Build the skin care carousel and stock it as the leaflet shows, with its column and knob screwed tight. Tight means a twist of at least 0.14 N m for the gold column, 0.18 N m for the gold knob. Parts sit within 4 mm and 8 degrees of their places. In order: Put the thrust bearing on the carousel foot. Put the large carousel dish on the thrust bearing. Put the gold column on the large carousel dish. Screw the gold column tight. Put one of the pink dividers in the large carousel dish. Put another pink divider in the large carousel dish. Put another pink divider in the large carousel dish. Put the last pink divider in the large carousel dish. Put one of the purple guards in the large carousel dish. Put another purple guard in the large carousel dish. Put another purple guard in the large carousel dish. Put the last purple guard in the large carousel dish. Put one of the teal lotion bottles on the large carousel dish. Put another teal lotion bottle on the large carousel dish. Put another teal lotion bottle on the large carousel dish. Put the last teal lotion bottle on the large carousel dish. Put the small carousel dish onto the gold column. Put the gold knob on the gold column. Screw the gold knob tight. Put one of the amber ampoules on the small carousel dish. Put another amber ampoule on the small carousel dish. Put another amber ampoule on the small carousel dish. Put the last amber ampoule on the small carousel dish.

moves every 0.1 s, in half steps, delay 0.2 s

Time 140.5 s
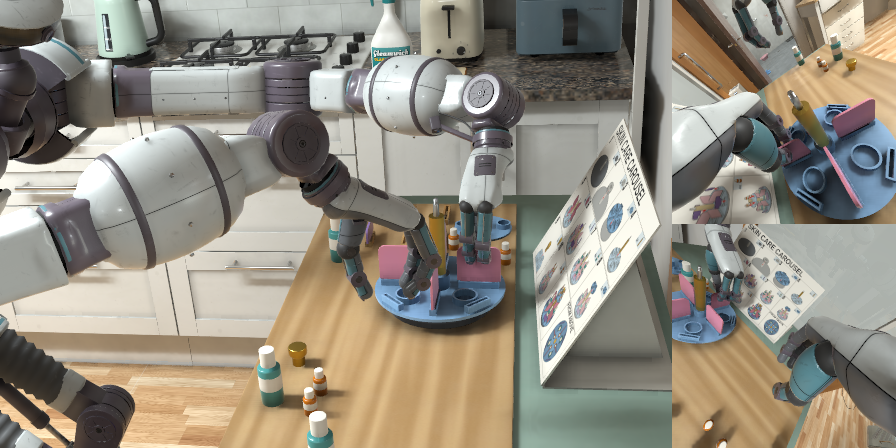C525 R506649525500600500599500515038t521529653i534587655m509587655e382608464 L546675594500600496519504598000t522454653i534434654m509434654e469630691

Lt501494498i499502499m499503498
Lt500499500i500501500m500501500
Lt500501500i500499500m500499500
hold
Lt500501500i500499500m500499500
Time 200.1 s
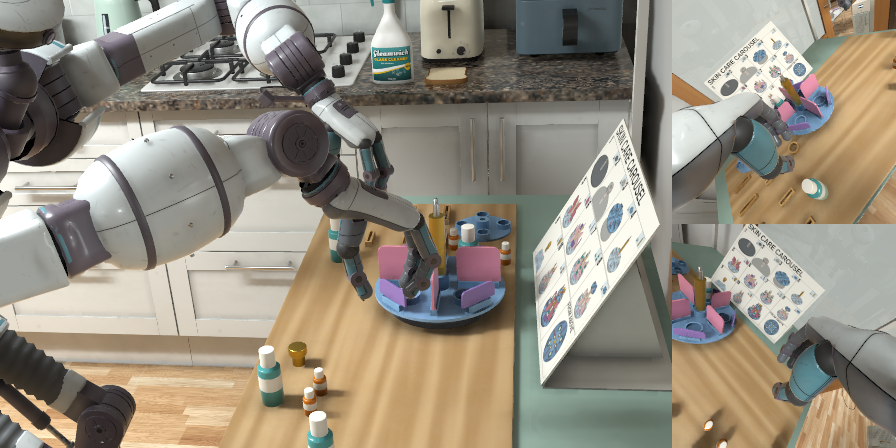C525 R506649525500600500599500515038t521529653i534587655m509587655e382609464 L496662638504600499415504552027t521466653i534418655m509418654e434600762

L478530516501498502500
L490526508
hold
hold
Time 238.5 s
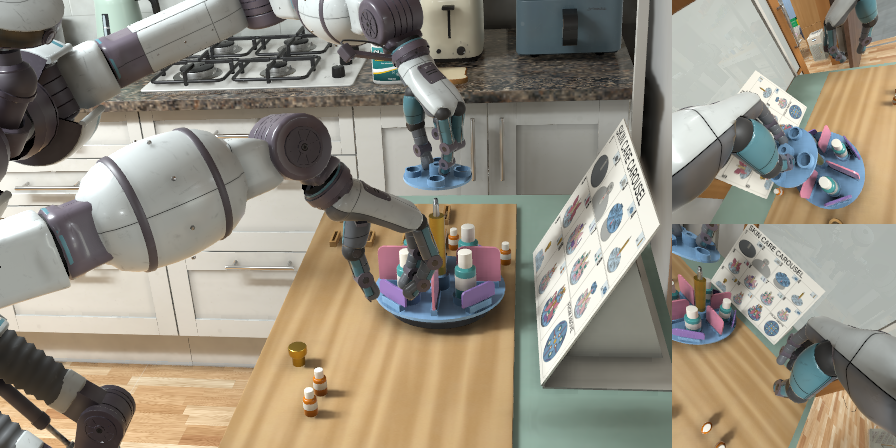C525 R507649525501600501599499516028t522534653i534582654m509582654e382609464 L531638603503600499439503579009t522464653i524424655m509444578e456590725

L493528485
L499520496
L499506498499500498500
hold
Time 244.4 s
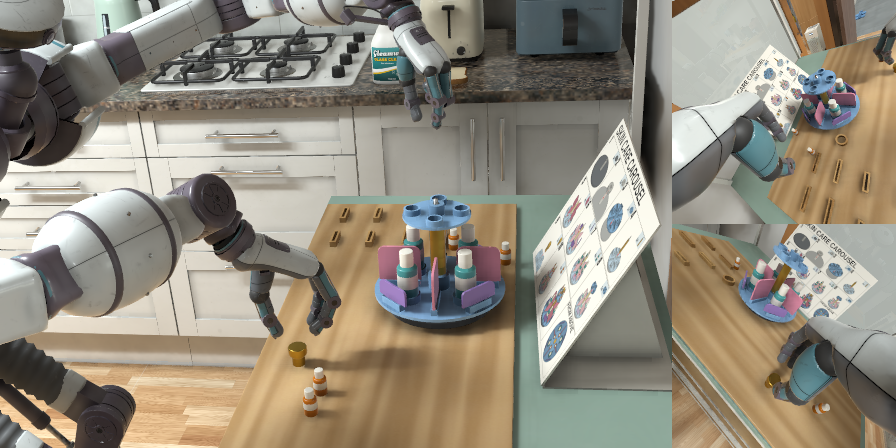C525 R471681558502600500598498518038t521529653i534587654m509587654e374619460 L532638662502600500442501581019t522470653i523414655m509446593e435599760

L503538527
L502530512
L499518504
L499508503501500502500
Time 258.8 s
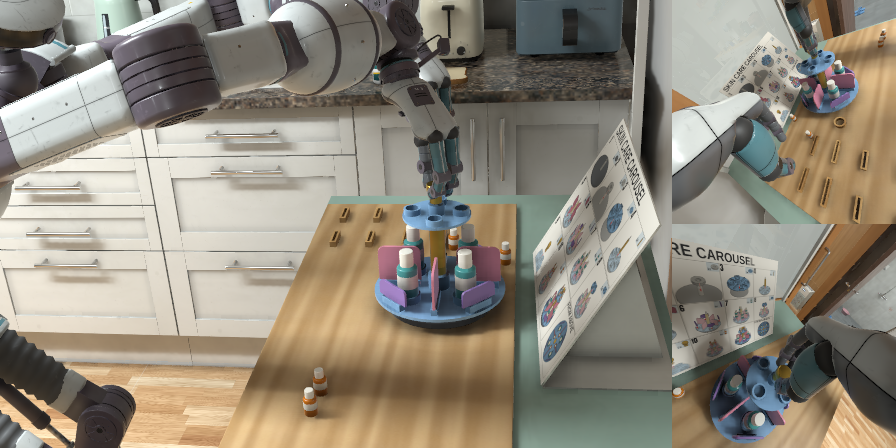C525 R529644598501600501530501405020t521537653i533577654m509577654e441578541 L532648673501600501442500581019t522470653i523414655m509446593e431604765

R500498500498536501500t503515496i499493498m500495498
R500496500498526501500t503514496e504494532
R500498500499512503500t502513496i499494498m500496498
hold
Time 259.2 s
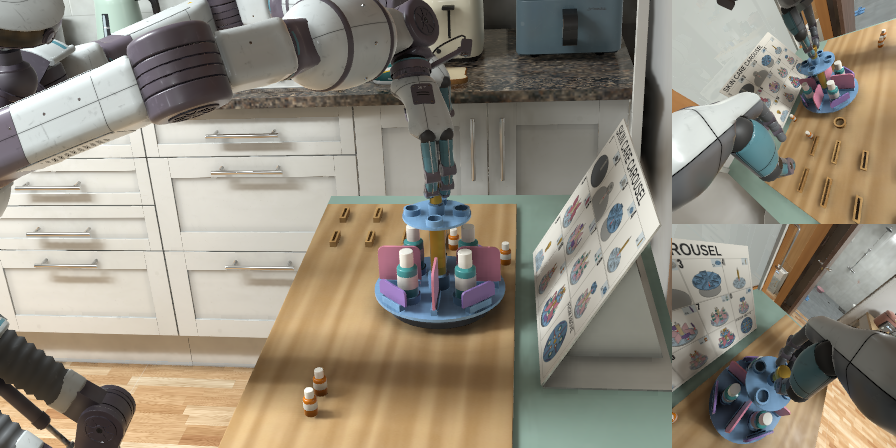C525 R529644598500600501503501400020t521537653i534577655m509577654e444579549 L532648673501600501442500581019t522470653i523414655m509446593e431604765

R499498498500500500500m499495498
Rt503516496i498492498m499494498
R500496500t503517495i498492497m499493497
Rt501508498i499496499m500497499
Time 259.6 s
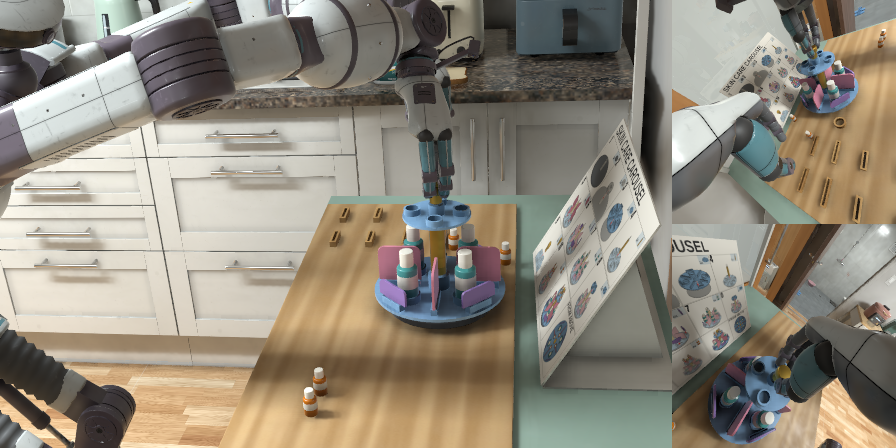C525 R529645598500600500498500400020t521537653i534577654m509578654e444579552 L532648673501600501442500581019t522470653i523414655m509446593e431604765

R499496498500496500500t500499500i501500500m501500500
R499496498i501501500m501501500
R499496498502494499500t500499500i500501500m500502500
R500500500502470499500i500502500m500502500
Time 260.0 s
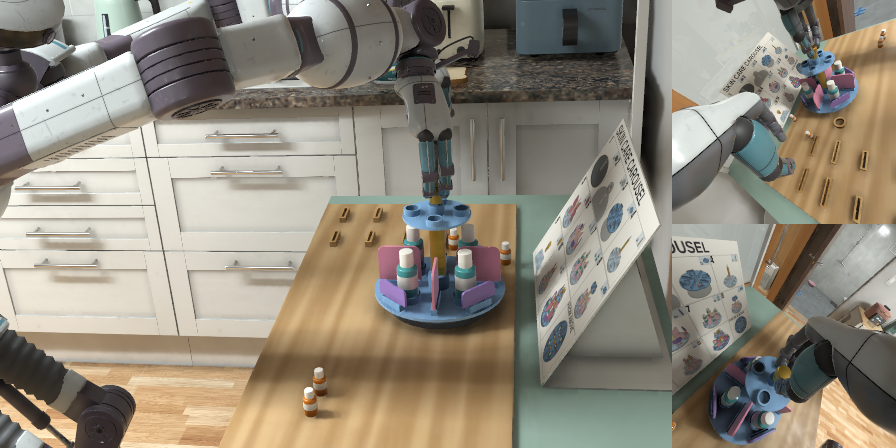C525 R529644598500600500499500400022t521536653i534577655m509577654e444579551 L532648673501600501442500581019t522470653i523414655m509446593e431604765

R502502499499434498500t500499500i500502500m500503500
R499500498499412498500t500496500i500504500m500504500
R497498497502406499500t500495500
R497500499502404499500t500497500e459490402
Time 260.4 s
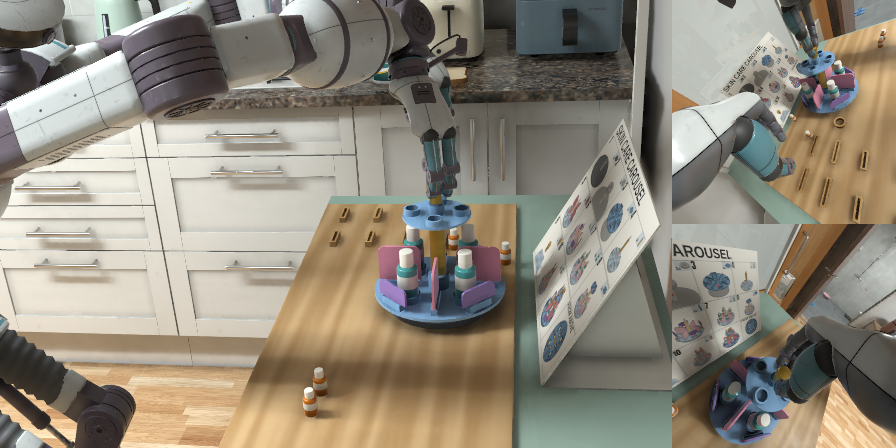C525 R530644598500600500522500402025t521534653i534579655m509580654e442576545 L532648673501600501442500581019t522470653i523414655m509446593e431604765

R500502500502404499500t501500500i500503500m500502500
R500500500502404499500t500501500
R499500498504404499500
R497500499504406499500e462534412
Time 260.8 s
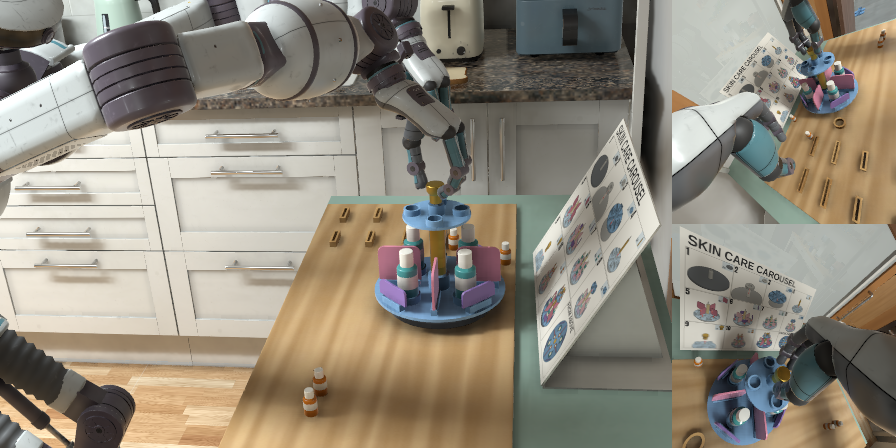C525 R529644598500600499579499438033t521530653i534583655m509583654e434574527 L532648673501600501442500581019t522470653i523414655m509446593e431604765

R499502498504408499500
R500500500504412499500
R500502500503418501500
R502502499503428501500
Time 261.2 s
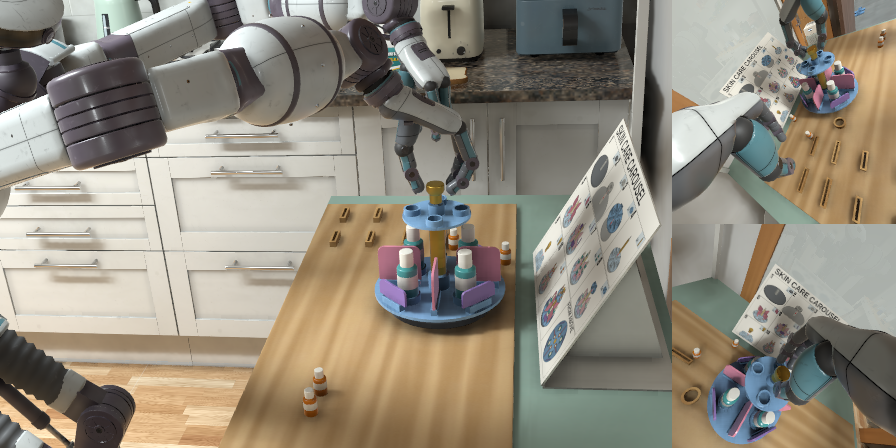C525 R529644598500600499600500501034t521531653i534585655m509585654e427580510 L532648673501600501442500581019t522470653i523414655m509446593e431604765

R502500499504456499500
hold
hold
hold
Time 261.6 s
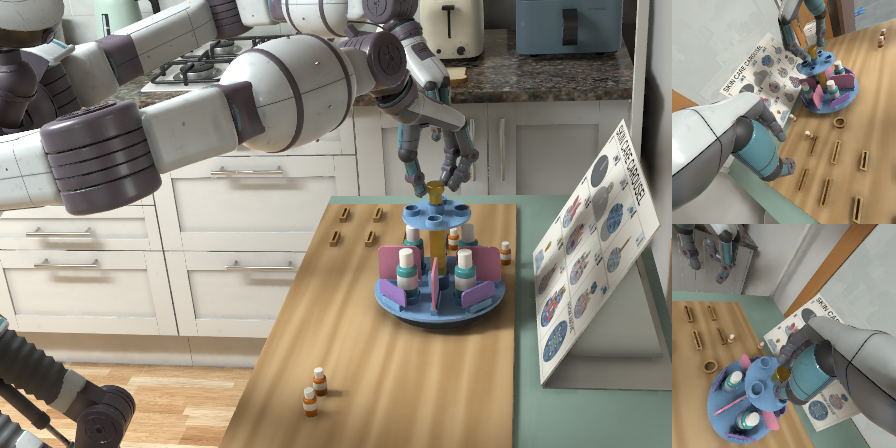C525 R529644597501600499588499547034t521531653i534585655m509585654e426590503 L532648673501600501442500581019t522470653i523414655m509446593e431604765

hold
hold
R500504500501500502500
hold
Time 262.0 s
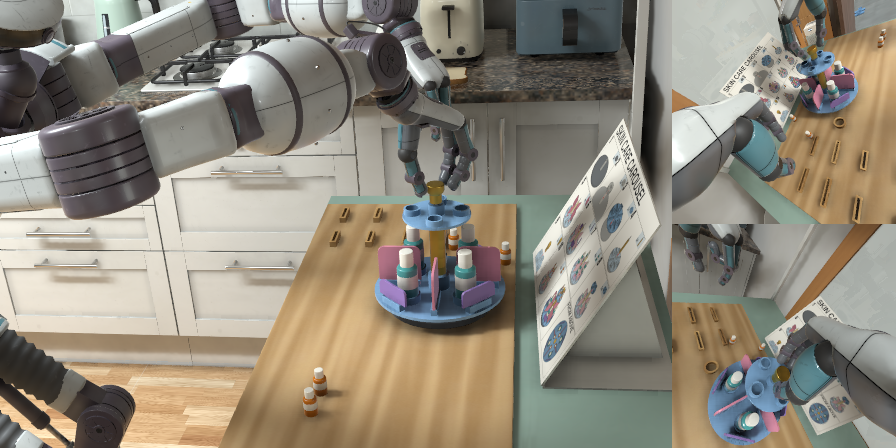C525 R529644598501600500588499548034t521531653i534585655m509585654e426591502 L532648673501600501442500581019t522470653i523414655m509446593e431604765

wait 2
R500500500500502500500t500502500i499498500m500498500
R500500500498504501500t500505500i499495500m500495500
R501502502498504501500
R501500502500504500500t500504500i500495500m500495500
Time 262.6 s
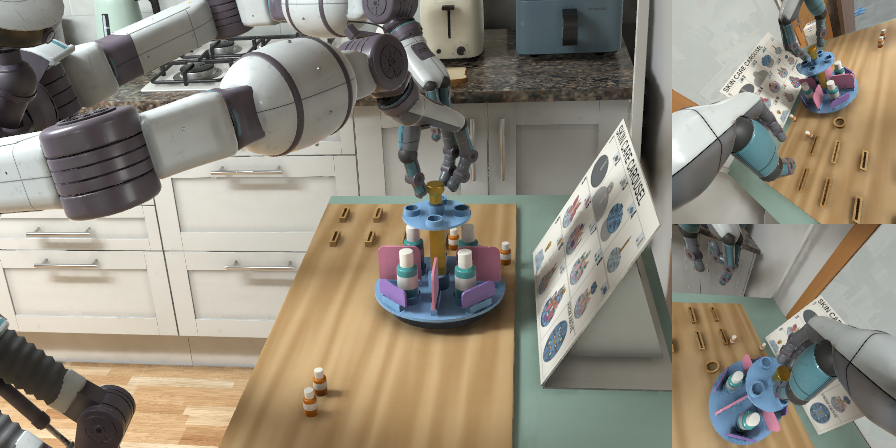C525 R529644598500600501588499548033t521531653i534584655m509584654e426591502 L532648673501600501442500581019t522470653i523414655m509446593e431604765

R500500500500506500500i500499500m500499500e499490503
R500500500500510500500t502513497i499494498m500495498e497482505
R500500500499532498500t503527491i498488496m499489495e499474511
R501502502499558498500t505535486i498484494m499485493e506478519
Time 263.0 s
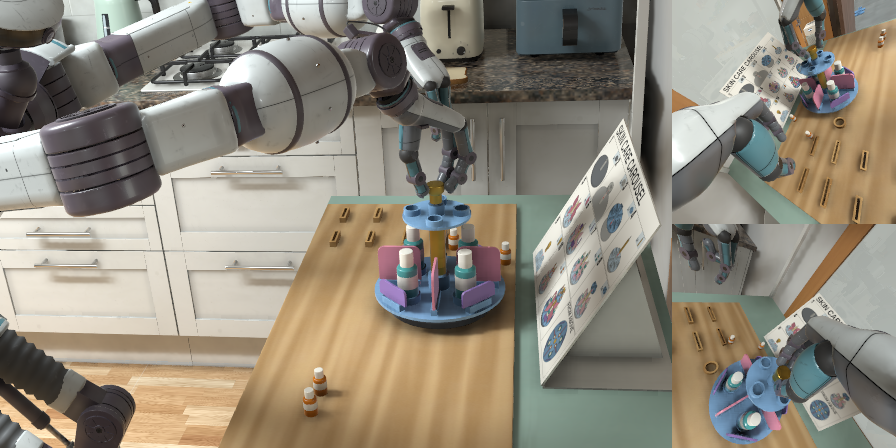C525 R529644598500600500590500545024t521535653i533579655m509579654e426589503 L532648673501600501442500581019t522470653i523414655m509446593e431604765

R503500501500574500500
R503500501498586501500t505534487i498482494m499485494
R503500501498594501500t505533487i498483494
R503500501497602499500t504531488i497484495m499486495e537454591
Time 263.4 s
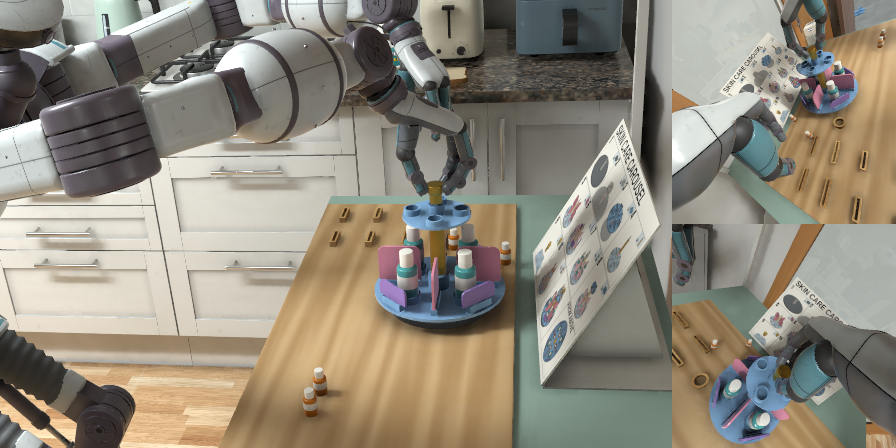C525 R529644598500600501599500511019t520538652i533578654m509577653e427585506 L532648673501600501442500581019t522470653i523414655m509446593e431604765

R503500501497608499500t504528490i497486496m500489496
R503500501496592499500t504524492i498488496m500491496
R503500501496564501500t504521494i498490497m500492497
R502500499496544501500t504517495i499492497m500494497
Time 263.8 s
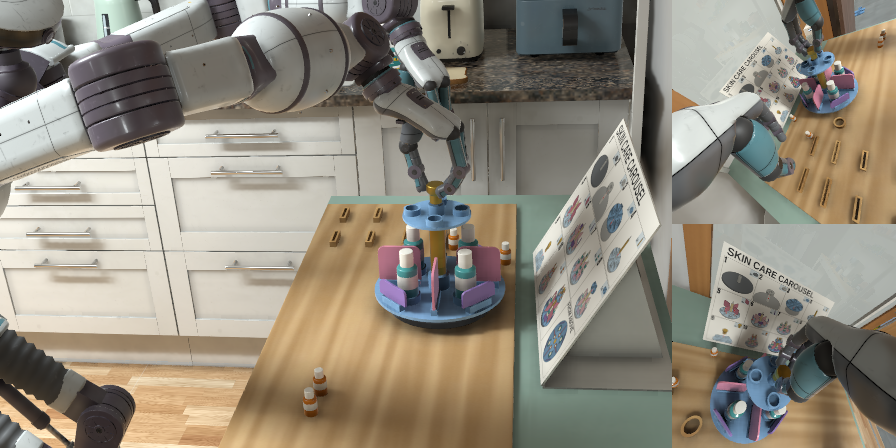C525 R529644598501600502582500443019t520538652i534577654m508576653e434577523 L532648673501600501442500581019t522470653i523414655m509446593e431604765

R502500499498538501500t504515496i498493498m500495498
R502500499498538501500t504514496i499494498
R502500499498540501500t504515496i498493498
R502500499498560501500t504518495i498492498m500494498
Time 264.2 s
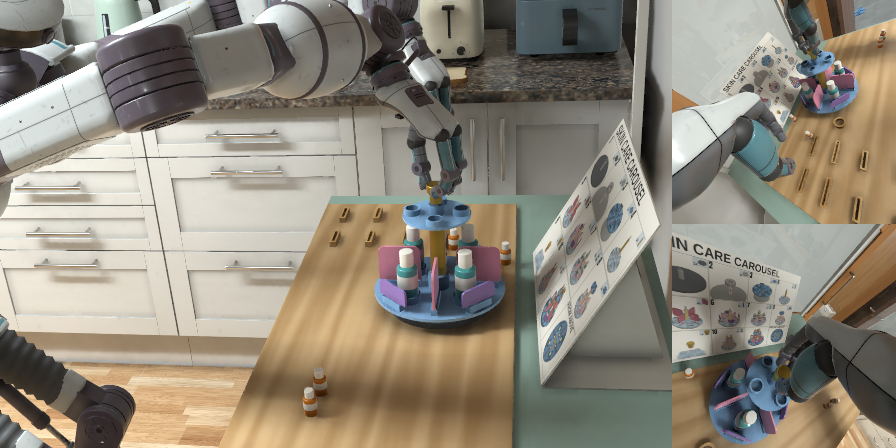C525 R529644598501600501555500416019t520537653i534577654m509577653e438576534 L532648673501600501442500581019t522470653i523414655m509446593e431604765

R504500499498588501500t504520494i498490497m500493497e530514589
R502500499499574503500
R503500501498536501500i499491497e510500543
hold
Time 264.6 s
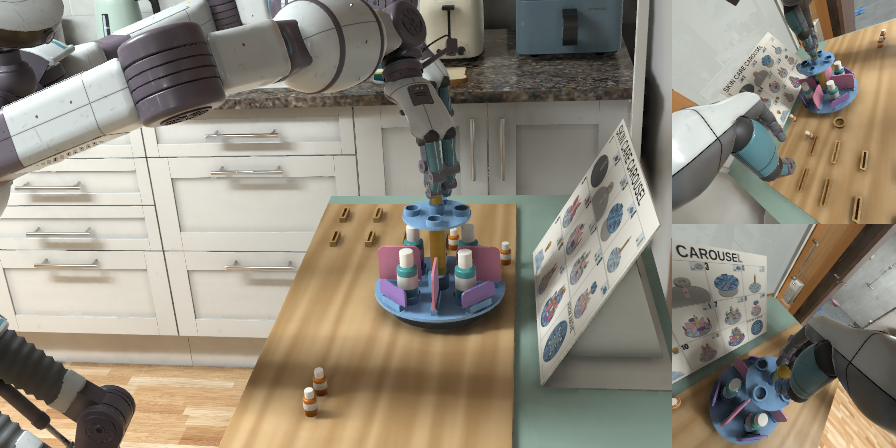C525 R529644598501600501514501401020t520537653i533577654m509576653e443578546 L532648673501600501442500581019t522470653i523414655m509446593e431604765

hold
R501500497501498502500t504518495i498492497m500494498
Rt502508498i499496499m500497499
R503498497501496502500t499500500i500500501m500501500
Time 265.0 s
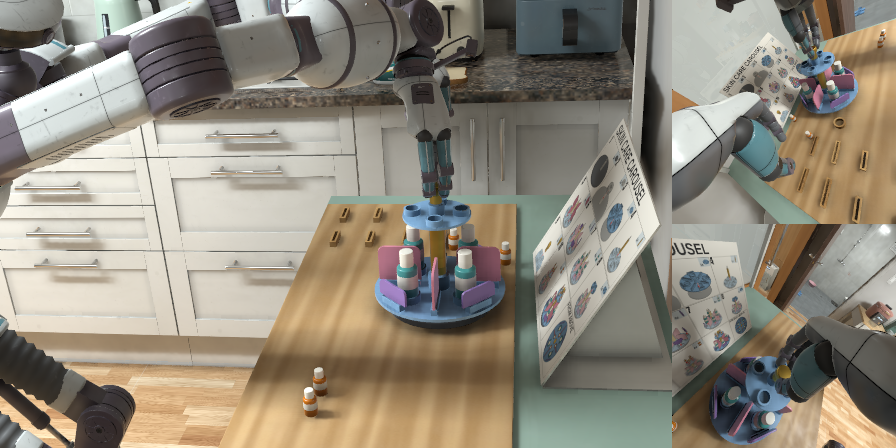C525 R529645598501600500498500400019t520537653i534577654m509577653e444578551 L532648673501600501442500581019t522470653i523414655m509446593e431604765

R503498497501488502500t500499500i500501500
R501500497500458500500m500501500
R502500499500426500500t500500499i500501500m500501500
R499500498502410499500t500499500i500502500m500502500
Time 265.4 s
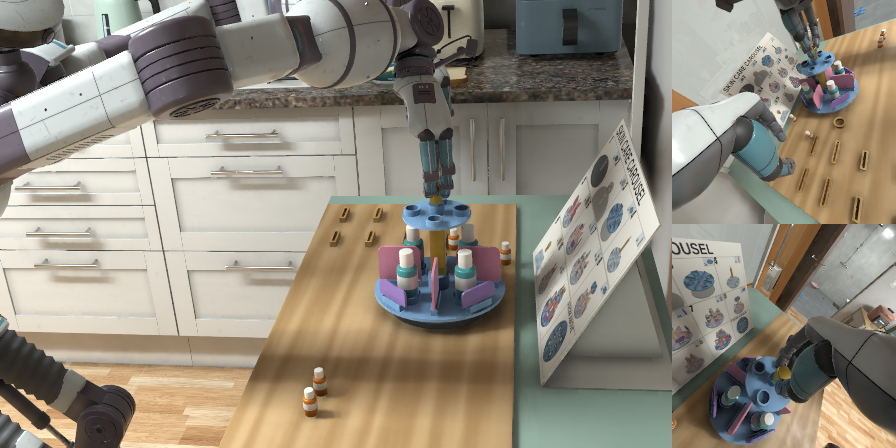C525 R529644598500600500501500400022t519535653i534578655m509578654e444578550 L532648673501600501442500581019t522470653i523414655m509446593e431604765

R497500499502406499500t500497500i500505500m500505500
R497500499502404499500t500497500m500504500
R499500498503404501500i500503500m500502500e458506400
R499500498504404501500t501499500i500502500m500501500
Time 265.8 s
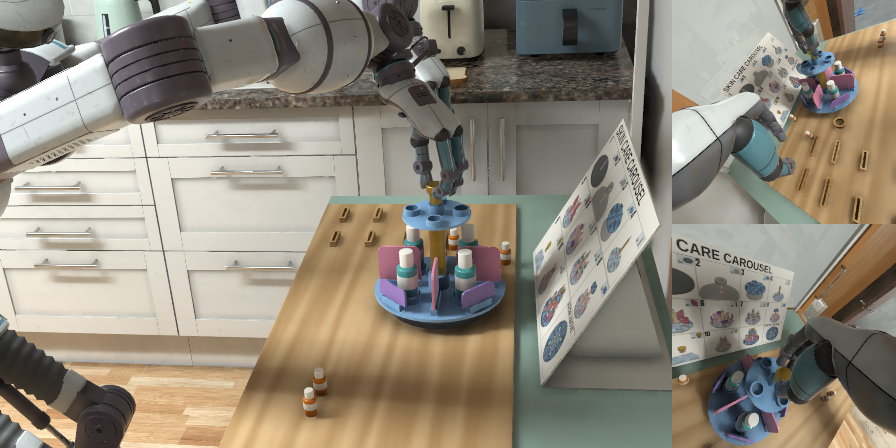C525 R530644598500600499557500418027t520533653i534580654m509581654e438575535 L532648673501600501442500581019t522470653i523414655m509446593e431604765

R500500500504404499500t501500500
R499500498504406499500
R499500498504410501500t501501500i500501500m500501500e469544426
R499500498504414501500
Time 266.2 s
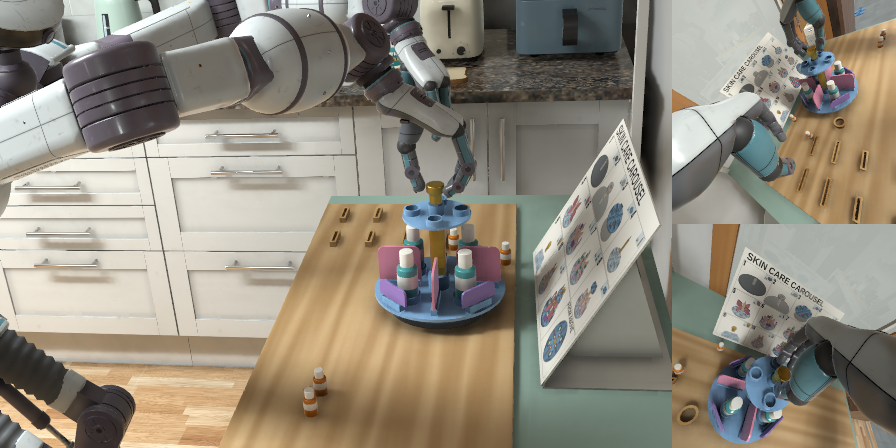C525 R529644598499600499596500473033t520531653i534584654m509583654e430578516 L532648673501600501442500581019t522470653i523414655m509446593e431604765

R500500500504420501500
R502500499504438499500m500501500
R504500499504466499500
hold
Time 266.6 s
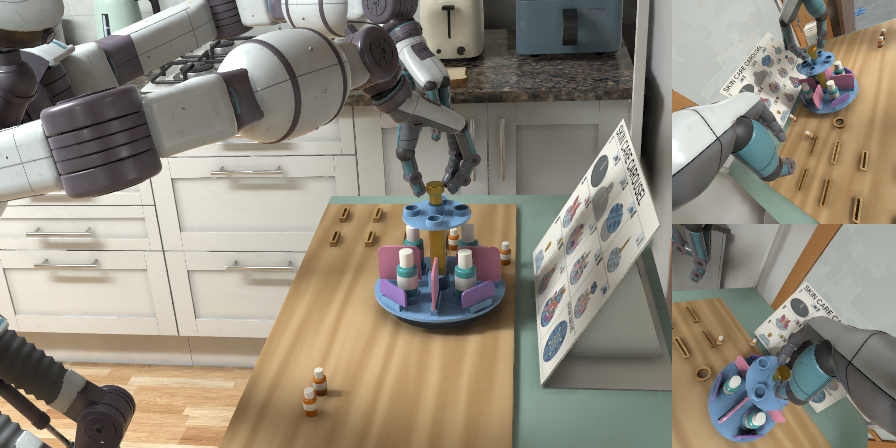C525 R529644598500600499596501528033t521531653i534585654m509584654e427587505 L532648673501600501442500581019t522470653i523414655m509446593e431604765

hold
hold
hold
R500502500501502502500i500499500
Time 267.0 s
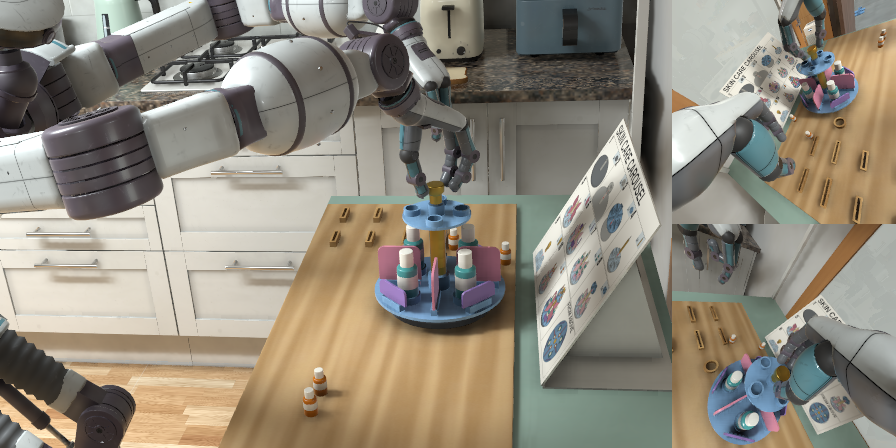C525 R530644598500600500588500548033t521532653i534585654m509585654e426591503 L532648673501600501442500581019t522470653i523414655m509446593e431604765

R498502501501504502500t500504500i500496500m500497500
R498500501500506500500
R498500501i500496500m500497500
R498500501500504500500t500498500i500496500m500496500
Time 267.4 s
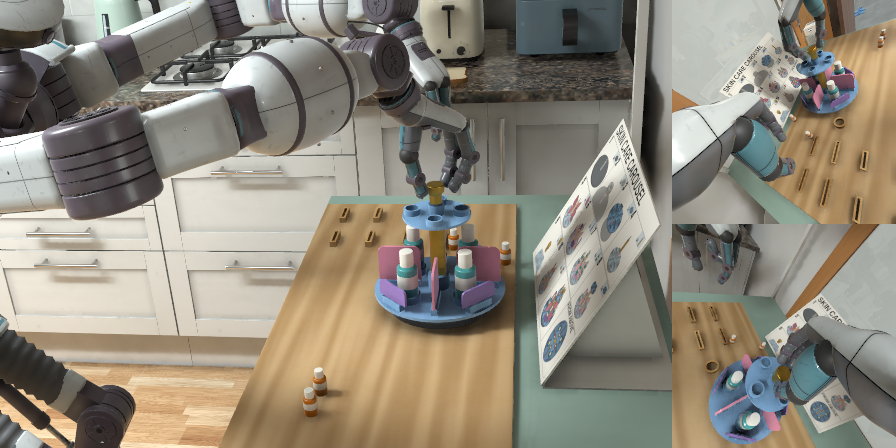C525 R529644598499600500588500547031t521532653i534583654m509585654e426591503 L532648673501600501442500581019t522470653i523414655m509446593e431604765

R500500500500510500500m500497501e497484503
R500500500500534500500m500496501e499474511
R498500501500560500500t501507499i499498499m500499499e505468521
R499500503498576501500t502522494i498491497m500493496
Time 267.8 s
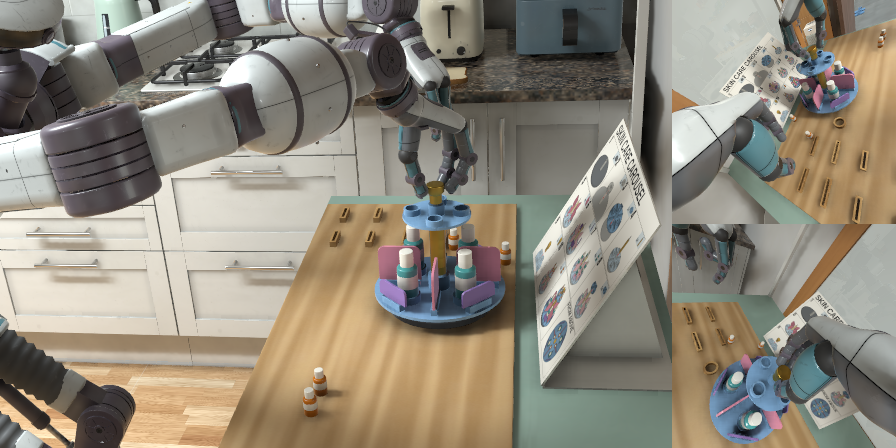C525 R529644598500600501591500542026t521533653i534579655m509580654e426589503 L532648673501600501442500581019t522470653i523414655m509446593e431604765

R501500502498588501500t504534489i498485495m499487494
R502498499497596499500t504534487i498483494m499485493
R502498499496602499500t505534487i498482494m499485494
R502498499496608501500i497481494m499484494
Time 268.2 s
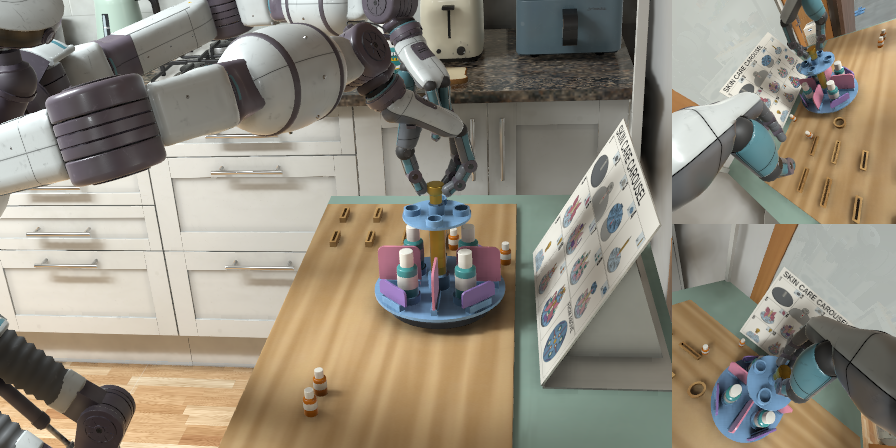C525 R529645598499600502600501493020t521538652i533578654m509578653e428582510 L532648673501600501442500581019t522470653i523414655m509446593e431604765

R502498499496614501500i497482494m499485494e547480615
R502498499494614502500t504531488i497484494m500487494
R502498499494614502500t503527491i497487496m500490496
R500498500494610502500t503522493i497489496m500493497e541516615
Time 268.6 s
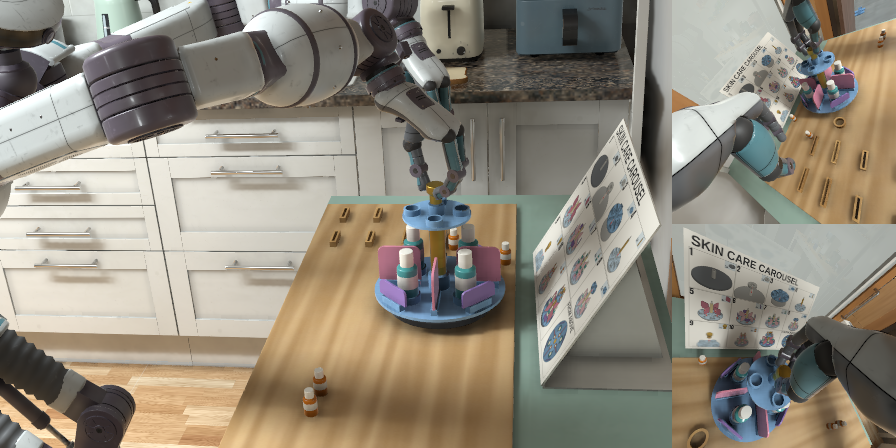C525 R529645598500600503574502433019t521538652i534576654m508577653e436577529 L532648673501600501442500581019t522470653i523414655m509446593e431604765

R500498500496576501500t502518495i498491497m500494498e524504585
R500498500497534503500t502515496i498492498m501495498
Rt502514496m501495498
Rt502513497i498493498m500496498
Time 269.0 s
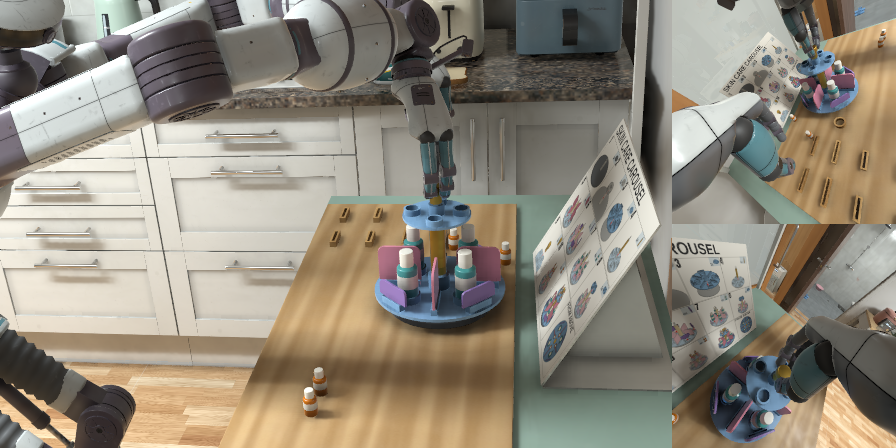C525 R529645598501600501501501400019t521538652i534577654m508577654e444579549 L532648673501600501442500581019t522470653i523414655m509446593e431604765

Rt501508498i499495498m500498499
R499498498500498500500t501504499i500498499m500499499
R499498498499496498500t500501500i501500500m501500500
R499498498499496498500t500499500i500501500m500501500
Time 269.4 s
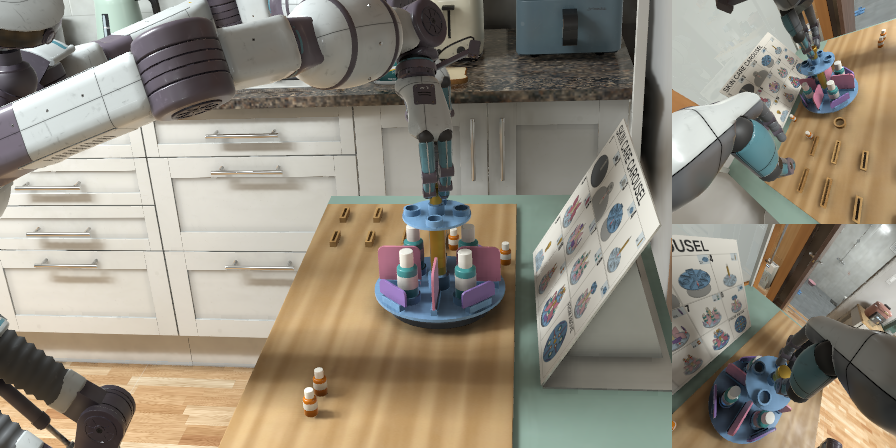C525 R529645598500600501498501400021t521536653i534577655m509578654e444579551 L532648673501600501442500581019t522470653i523414655m509446593e431604765

R499500498498494501500
R500500500498466501500t500500499i499502500m500501500
R500500500500430500500t500499499i500503500m500503500
R499500498502410499500t500496500i500506500m500505500
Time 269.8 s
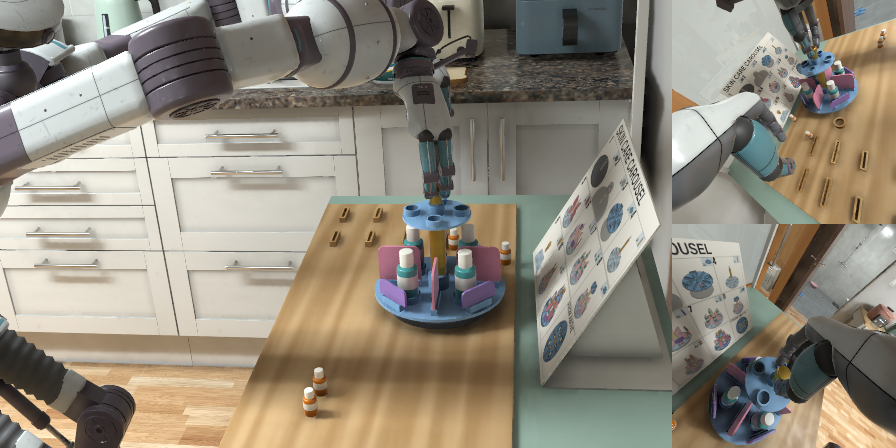C525 R529644598500600500501500400024t521534653i534578654m509579654e444578551 L532648673501600501442500581019t522470653i523414655m509446593e431604765

R497498497502406499500t500495500m500505500
R497500499502404499500
R500500500502404499500t500500501e459502402
R500502500502404499500
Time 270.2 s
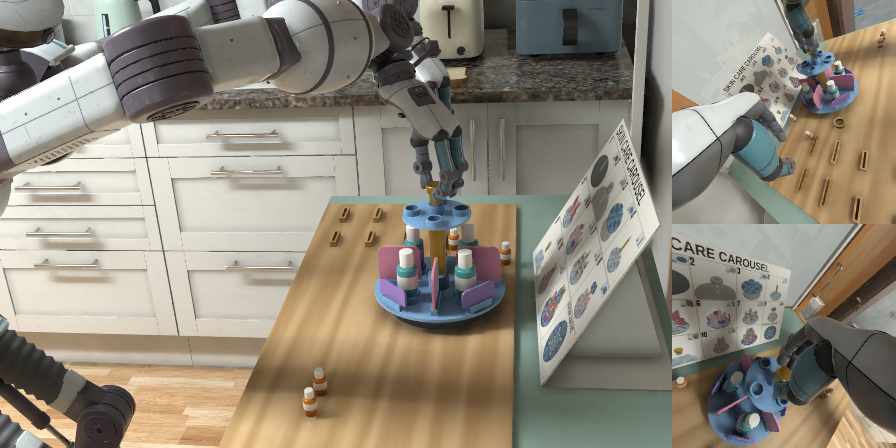C525 R529645598500600499554499416032t521531653i534583654m509583654e438575536 L532648673501600501442500581019t522470653i523414655m509446593e431604765

R500500500503404501500
R498500501504406501500
R499500498504408501500e468542424
R501500497504412499500
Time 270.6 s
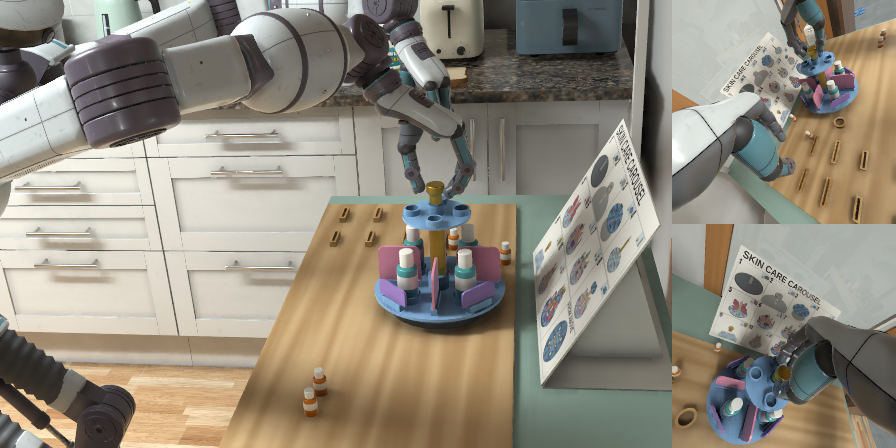C525 R529645598500600498595500470034t521531654i534584655m509585654e431577517 L532648673501600501442500581019t522470653i523414655m509446593e431604765

R502500499504418499500
R502500499504432501500
R502500499504460501500
hold
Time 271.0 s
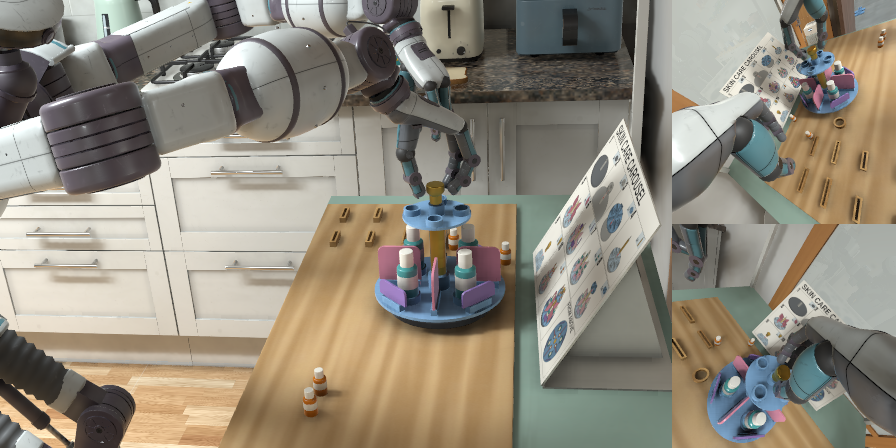C525 R529645598500600498597500525033t521531654i534584655m509585654e426586505 L532648673501600501442500581019t522470653i523414655m509446593e431604765

R499498503
hold
hold
Rt500502499
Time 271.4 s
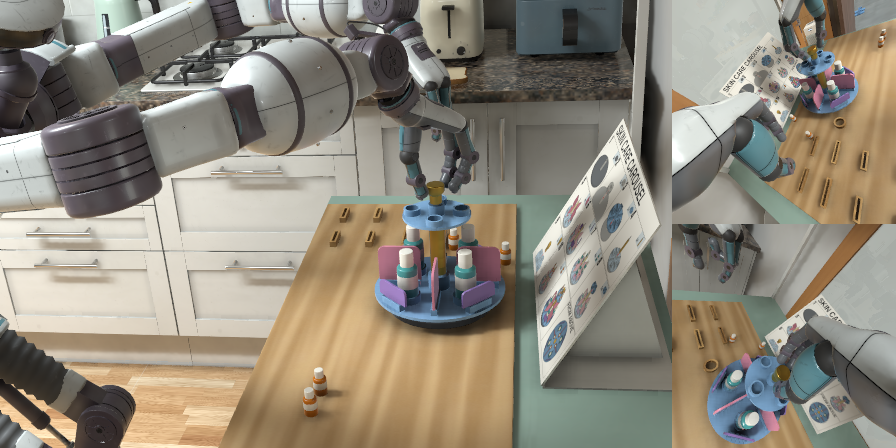C525 R529644598501600499588500548033t521531654i534584655m509585654e426590503 L532648673501600501442500581019t522470653i523414655m509446593e431604765

R500502500500504500500t500506499i500496500m500497500
R500502500501506502500t500506500i500495500m500496500
Rt500504500i500495500m500496500
R501500502500504500500t500498500i500496500m500496500
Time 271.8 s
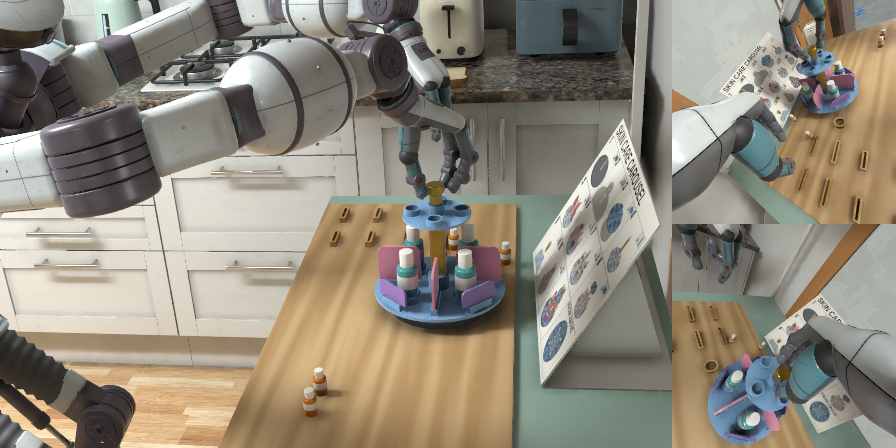C525 R529645598500600500589500546029t521534653i534583655m509584654e426590503 L532648673501600501442500581019t522470653i523414655m509446593e431604765

R501500502500510500500t501501500i499500500m500501500
R500500500500534500500t502515496i499494498m500495498
R500500500500558500500t503528491i498488496m499490496
R501500502499574498500t504534487i498484494m499486494
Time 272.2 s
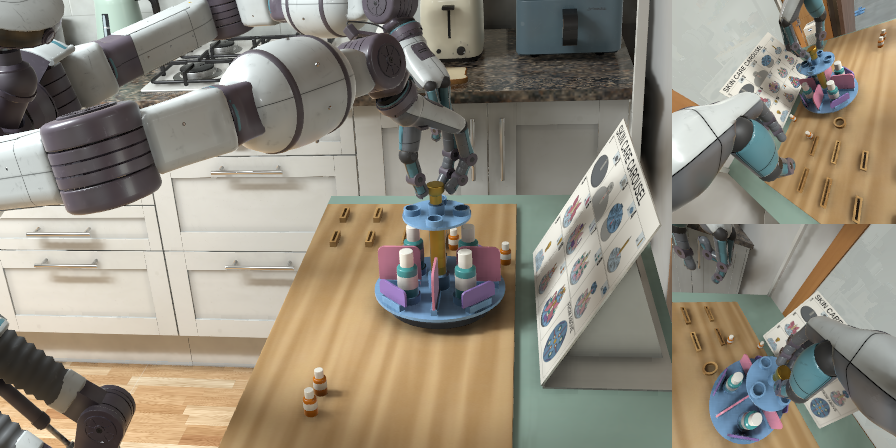C525 R529645598500600500591500540025t521534653i534579655m509581654e426589503 L532648673501600501442500581019t522470653i523414655m509446593e431604765

R501498502497584499500t505536486i497482494m499487494
R503498501498594501500
R504498501498602501500t506533487i497483494
R504498501496610499500t506532488i498484494m500489495
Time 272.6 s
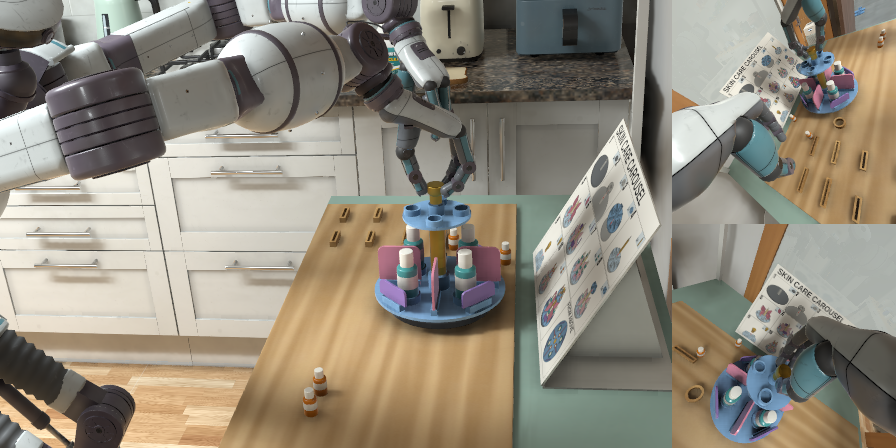C525 R529645598500600501599500487019t520539652i534578654m508577653e428582509 L532648673501600501442500581019t522470653i523414655m509446593e431604765

R504498501496614499500t506529489i498486495m500490496
R504498501496614501500t505526491i498488496m500492497
R504498499496614501500t505524492i498489496m500493497e546506619
R504498499494612502500t505522493i498490497m500494498e543514621
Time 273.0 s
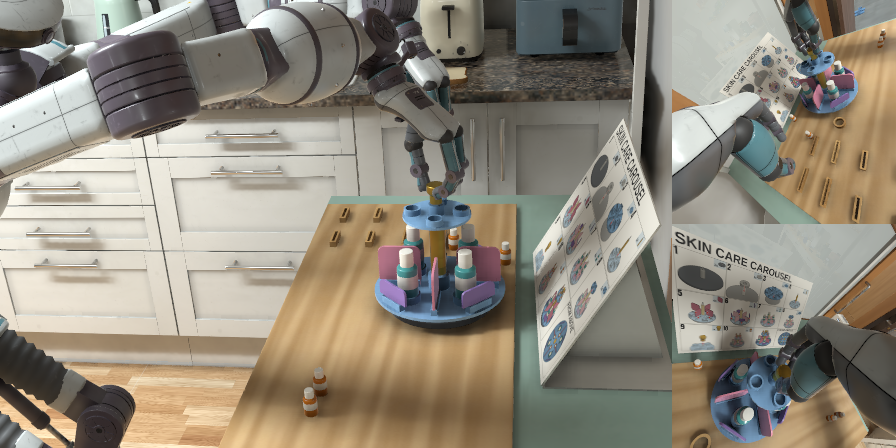C525 R529645598501600502568501427019t520538653i534577654m509577653e436577528 L532648673501600501442500581019t522470653i523414655m509446593e431604765

R502498499494582502500t505521494e526508590
R502498499496538501500t505520494i498491497
hold
Ri498490497
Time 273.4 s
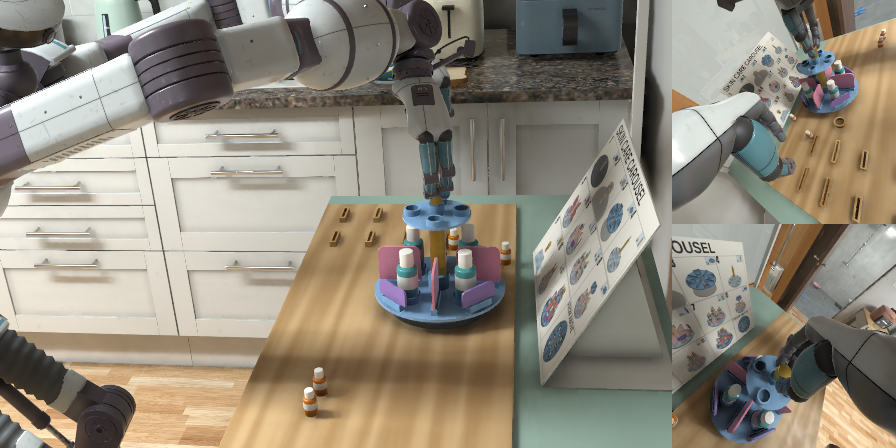C525 R529645598501600501499501400020t519538653i534578654m509578653e444579549 L532648673501600501442500581019t522470653i523414655m509446593e431604765

Rt505518494i498491497
Rt502508498i499496499m500497499
R503498497500496500500t499500500i501500500m500501500
Rt500499500i500501500
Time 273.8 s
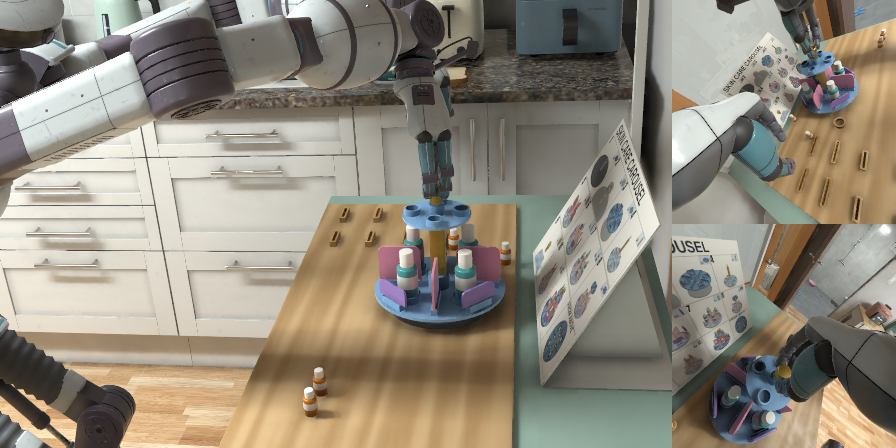C525 R529645598500600500498500400020t520538653i534578654m509578653e444579551 L532648673501600501442500581019t522470653i523414655m509446593e431604765

R501498497501494502500m500501500
R501500497501468502500t501501500i500502500m500501500
R501500497500434500500t501500500i500503500m500502500
R499498496500412500500t500497500i500504500m500505500
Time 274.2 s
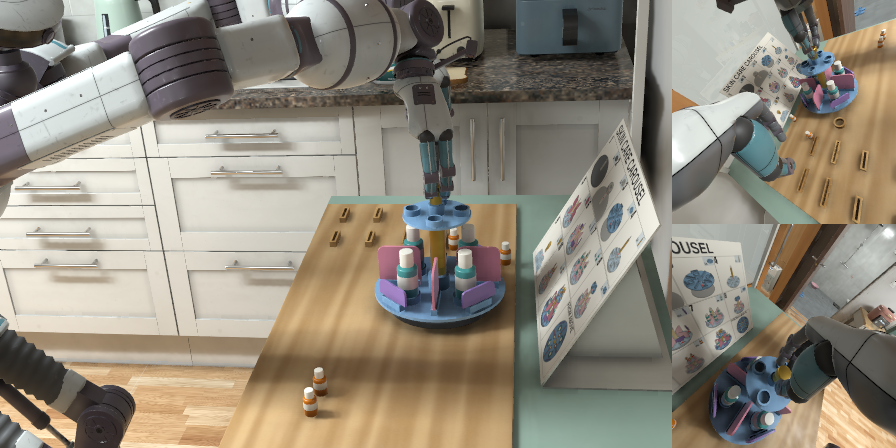C525 R529645598500600500503500400024t519535653i534579654m509579653e444579551 L532648673501600501442500581019t522470653i523414655m509446593e431604765

R497498497500406500500t500497499
R499498498502404499500m500502500e460488406
R500500500504404499500m500499500
R499500498504404501500m500499500
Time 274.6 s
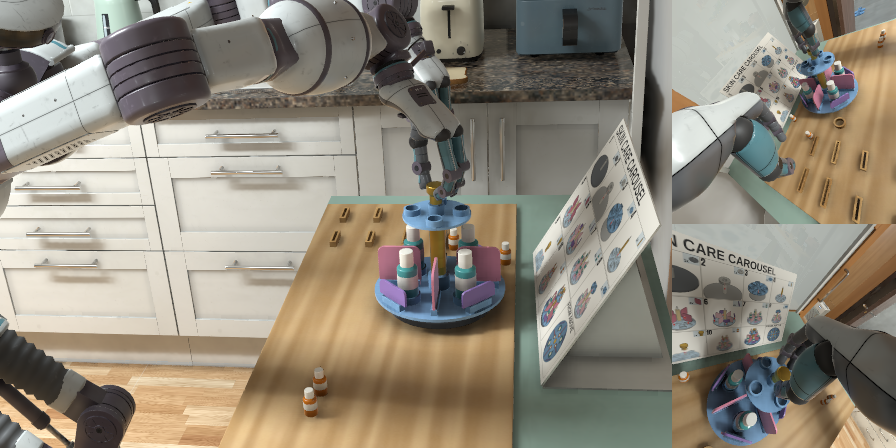C525 R529645598499600499553499415031t520532653i534583654m509583653e439575536 L532648673501600501442500581019t522470653i523414655m509446593e431604765

R499502498504404501500
R499500498504406499500t501500501i500501500m500501501e462534412
R499500498504408499500
R500498500504412499500m500501501
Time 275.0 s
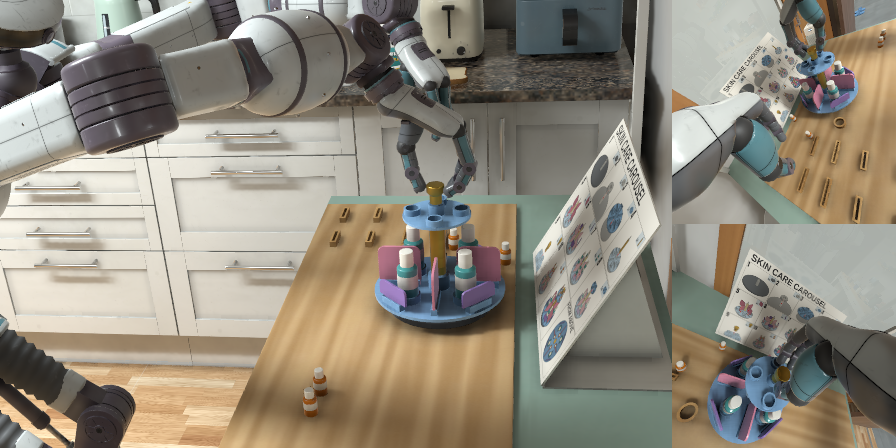C525 R530645598499600499597501477031t520531652i534583654m509583653e431577517 L532648673501600501442500581019t522470653i523414655m509446593e431604765

R502500499504418501500m500501500
R502502499504430501500
R501502497504458499500
R502500499502484499500
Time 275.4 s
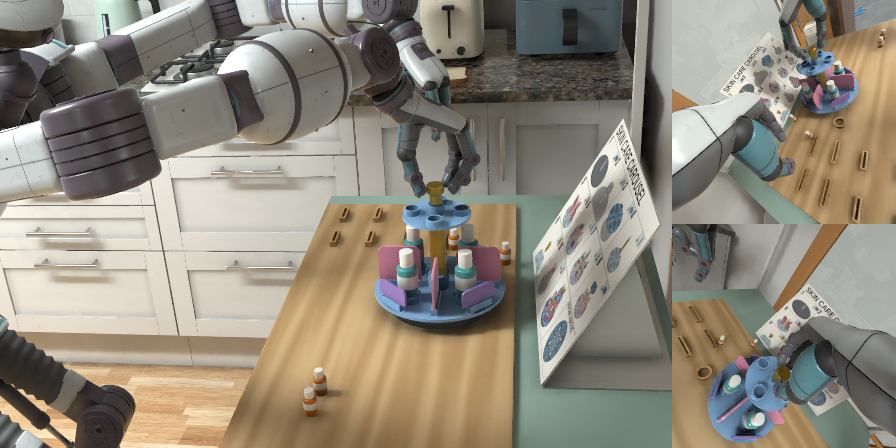C525 R529644598500600499593501537033t521531653i534584654m509584654e427586505 L532648673501600501442500581019t522470653i523414655m509446593e431604765

hold
hold
hold
R499502498i500501500
